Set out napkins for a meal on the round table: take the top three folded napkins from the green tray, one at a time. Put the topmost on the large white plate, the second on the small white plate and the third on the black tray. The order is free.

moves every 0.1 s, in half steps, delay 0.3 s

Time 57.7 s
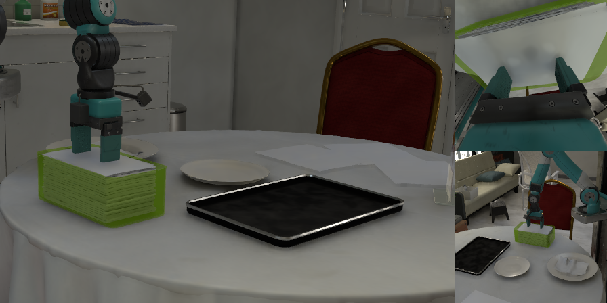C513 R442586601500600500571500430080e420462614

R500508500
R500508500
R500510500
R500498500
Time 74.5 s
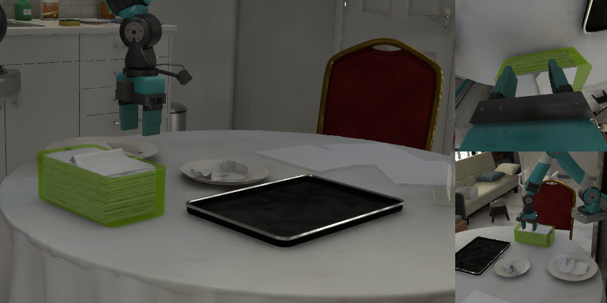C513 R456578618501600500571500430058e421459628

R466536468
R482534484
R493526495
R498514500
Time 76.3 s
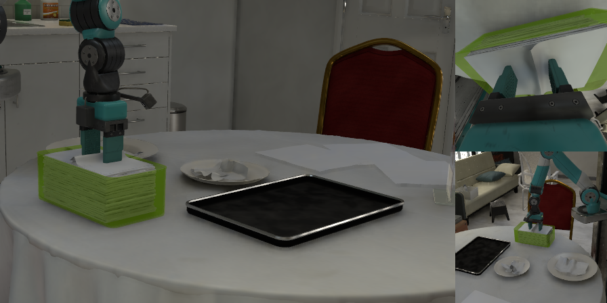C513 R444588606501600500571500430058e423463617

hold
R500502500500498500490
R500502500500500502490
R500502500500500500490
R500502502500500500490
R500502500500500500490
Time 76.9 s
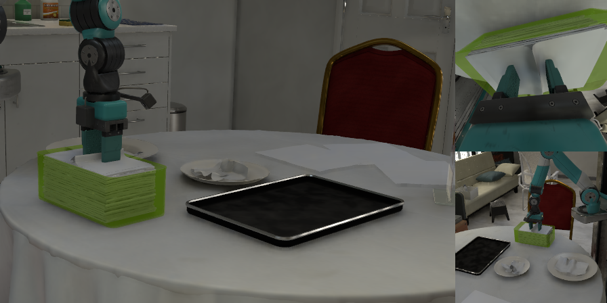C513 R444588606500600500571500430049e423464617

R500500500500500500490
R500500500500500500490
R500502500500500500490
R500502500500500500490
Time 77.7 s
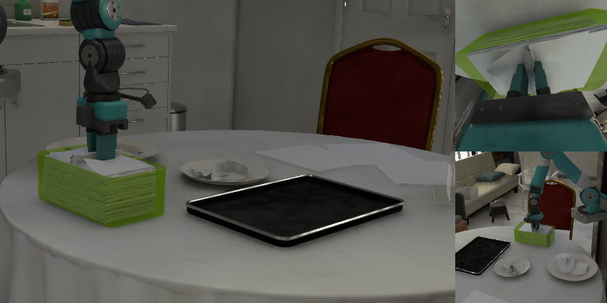C513 R444588606500600500571500430009e423464617

hold
hold
hold
hold
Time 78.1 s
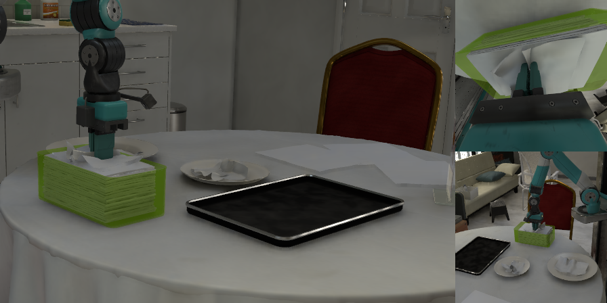C513 R444588606500600500571500430003e423464617

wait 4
R500488500
R500474500
R500456500
R502442500
R512424499
R528416497
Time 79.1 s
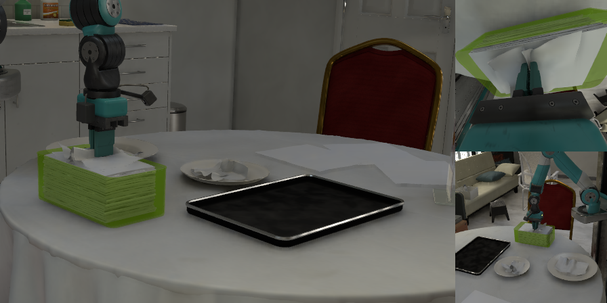C513 R444585606500600500571500430003e419460619

R551424492
R575440487
R591468486502500500500
R601486486
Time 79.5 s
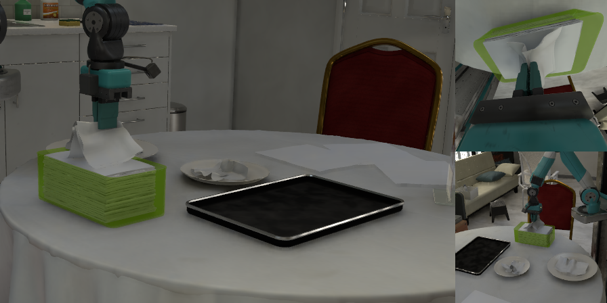C513 R448569606500600500571500430003e410453625

R605498484502502498500
R607498484
R605500484
R605502484
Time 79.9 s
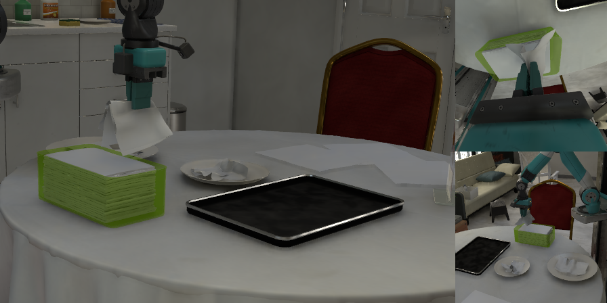C513 R467562603500600501571501430003e418458624

R603502484
R603500484
R603500484502500498500
R603504484
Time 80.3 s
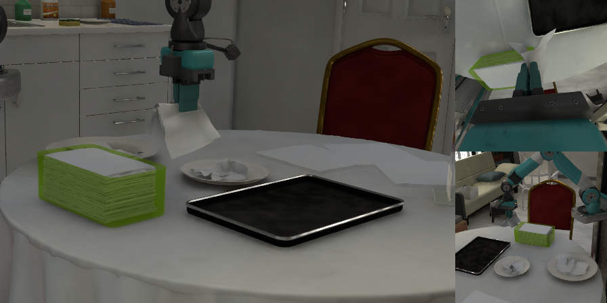C513 R489562599500600501571501429003e431469621

R599520485
R591536488500502496500
R575564487
R549580490
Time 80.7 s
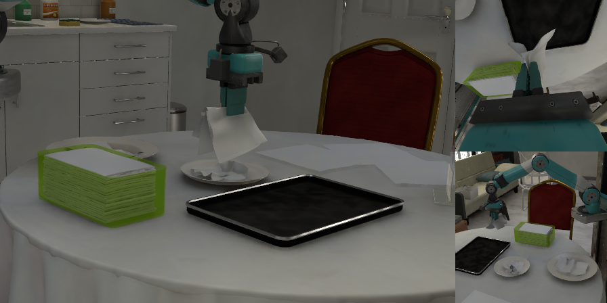C513 R511563596501600502571501429003e443487618

R528584495
R512570499
R504552500
R500538500
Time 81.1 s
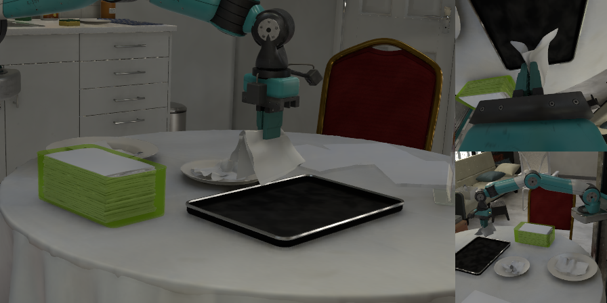C513 R524577594502600502570500429003e452509616

R500520500
hold
hold
hold
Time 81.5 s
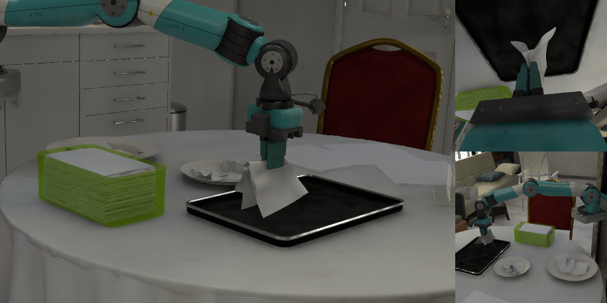C513 R525587594502600502570500429003e453515616

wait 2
R500500500502500500500
hold
R498508500
R498522500
R500542500
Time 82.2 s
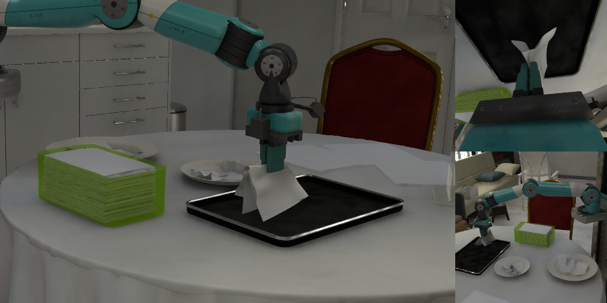C513 R525588594503600503570500429003e453515615

R502556500
R500564500
R500562500
R500556500
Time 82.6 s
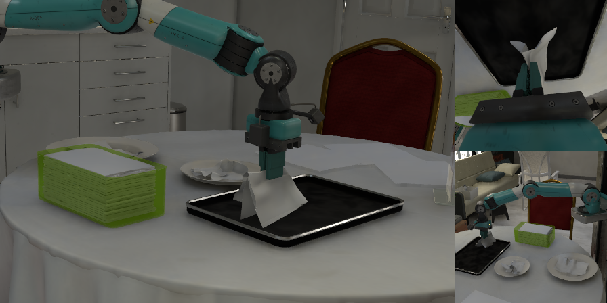C513 R525594594502600503570500429003e453521615

R500544500
R500530500
R500518500
R500508500
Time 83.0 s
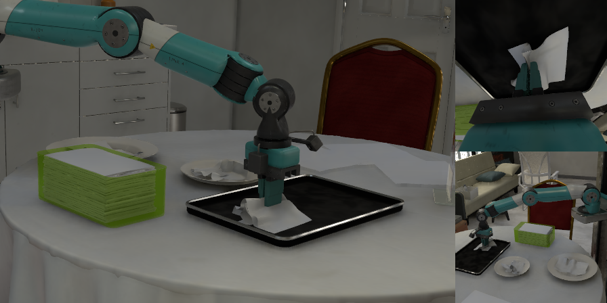C513 R525606594502600503570500429003e454531615

hold
R500502500
hold
hold
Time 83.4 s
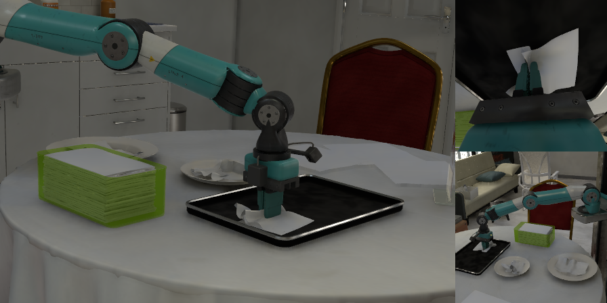C513 R525609594503600503570500429003e454534615

hold
hold
R500502502500500500511
hold
R500504500500500500524
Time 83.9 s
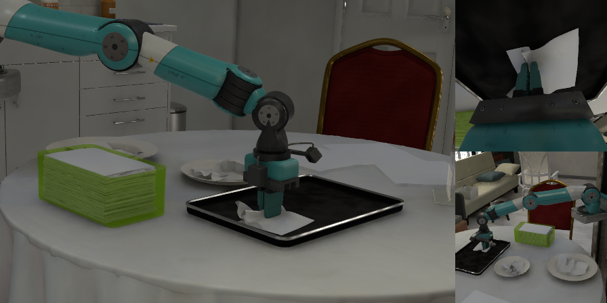C513 R525610594502600503570500429003e454534615

hold
R500504500500500500524
hold
hold
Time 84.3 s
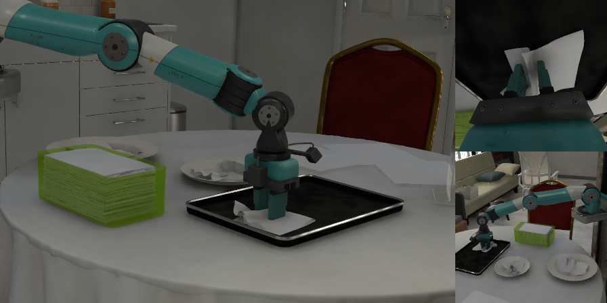C513 R525610594503600503570500429036e454535615

hold
hold
hold
hold
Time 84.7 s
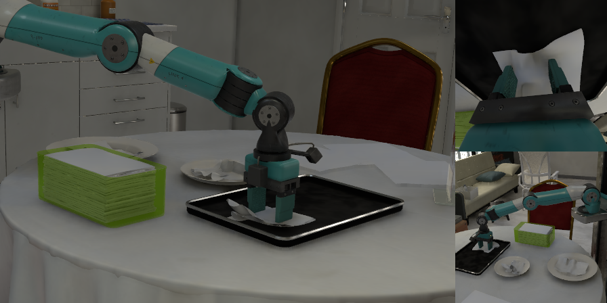C513 R525610594502600503570500429058e454535615

hold
R498490500
R498476500500500500503
R498458502
R494444503500500498509
R487426506
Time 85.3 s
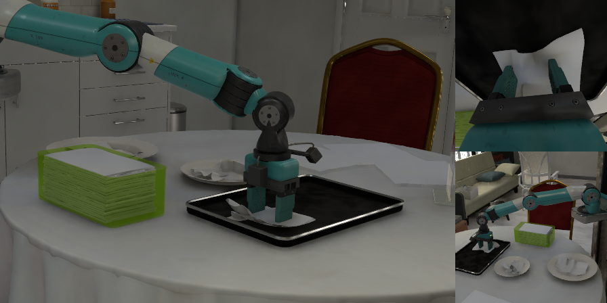C513 R525608594502600503570500429060e454532615

R479420506500500500510
R471414509
R465420510500500502510
R467432510
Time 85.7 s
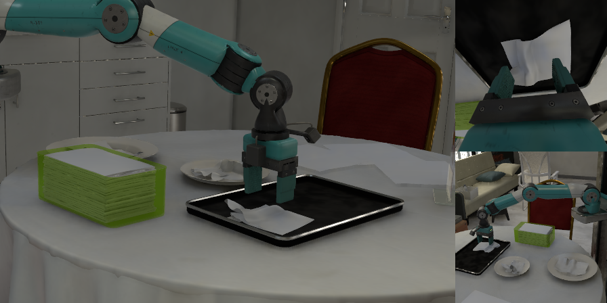C513 R523596595503600503570500429079e452513616

R471446509500500500504
R477458509
R483472506
R490486503
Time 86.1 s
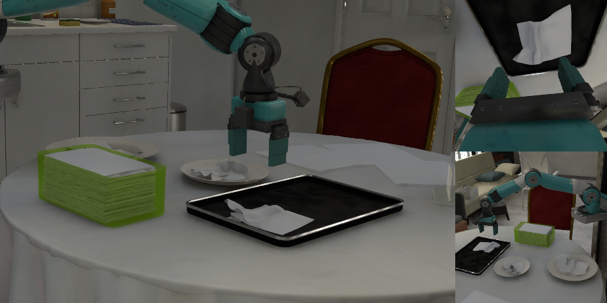C513 R516580597503600503570500429094e447495618

hold
R500500500
hold
hold
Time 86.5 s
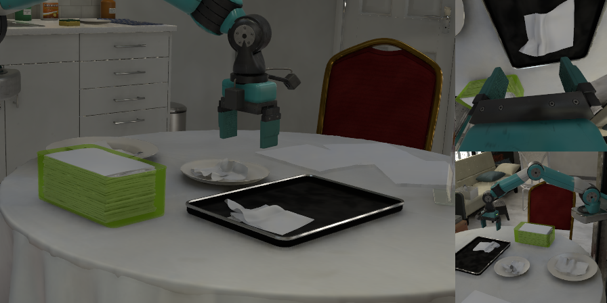C513 R513575598503600503570500429094e445490618

hold
hold
hold
hold
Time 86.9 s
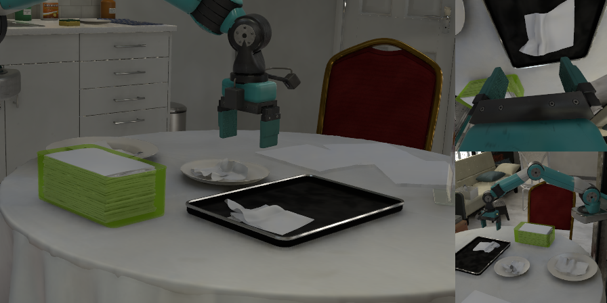C513 R513575598503600503570500429094e445490618

hold
hold
hold
hold
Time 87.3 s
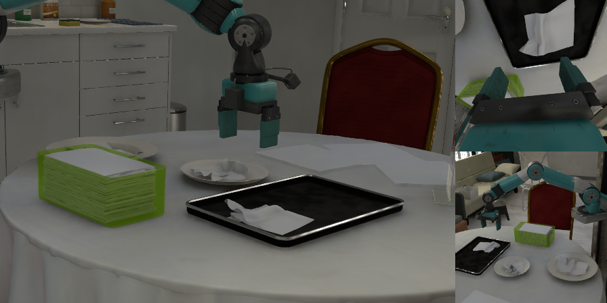C513 R513575598503600503570500429094e445490618

done
